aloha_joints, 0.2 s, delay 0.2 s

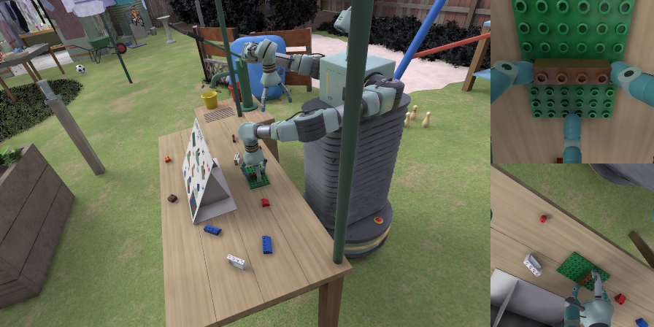R joints 109 40 -77 126 -107 125 136, 349 -159 268, 0 0 -100, 0 100 0, 142, tips 0 -82 147, 71 41 147, -71 41 147. L joints 93 11 -109 77 -108 87 -119, 553 32 31, 0 0 -100, -93 -38 0, 65, tips 0 43 147, 37 -22 147, -30 -17 146. Torso joints 252. Base. Camera 821 915 802, -20 -78 -60, -92 36 -16
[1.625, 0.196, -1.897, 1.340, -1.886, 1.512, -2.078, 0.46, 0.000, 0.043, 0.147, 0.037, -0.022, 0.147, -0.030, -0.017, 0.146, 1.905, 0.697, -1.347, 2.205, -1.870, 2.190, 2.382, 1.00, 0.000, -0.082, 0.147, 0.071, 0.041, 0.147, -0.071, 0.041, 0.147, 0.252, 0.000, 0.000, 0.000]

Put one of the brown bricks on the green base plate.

[1.618, 0.195, -1.899, 1.336, -1.888, 1.506, -2.076, 0.35, 0.000, 0.037, 0.146, 0.033, -0.015, 0.145, -0.030, -0.017, 0.146, 1.905, 0.697, -1.347, 2.205, -1.870, 2.190, 2.382, 1.00, 0.000, -0.082, 0.147, 0.071, 0.041, 0.147, -0.071, 0.041, 0.147, 0.252, 0.000, 0.000, 0.000]
